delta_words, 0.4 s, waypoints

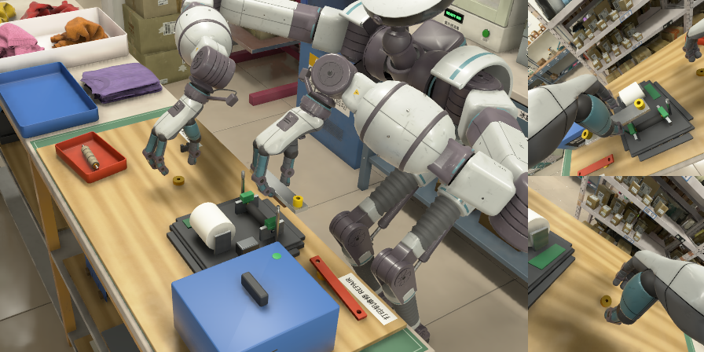R -187 889 1319, 0 100 1, -86 1 -51, 56, tips 21 17 154, 29 93 155, 6 95 154. L 50 781 1102, 0 100 0, 85 0 53, 25, tips 21 -35 156, 31 -81 157, 4 -81 157. Base. Camera 1815, 2 57 82, 100 -3 0

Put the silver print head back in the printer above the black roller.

R down 6 tipaway 0 close 8t500506500i500497500m500498500 L left 33 down 18 away 47 tipaway 0 close 15t500462488i499517495m502518493
